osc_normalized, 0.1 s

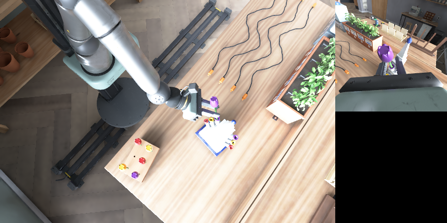R 623 93 300, 79 45 -41, 57 -78 26, 24. Base. Camera 632 -172 1038, -18 20 -96, 77 64 -1

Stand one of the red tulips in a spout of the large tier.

[-0.049, -0.039, 0.013, 0.000, 0.010, -0.001, 0.57, 0.000, 0.000, 0.000]
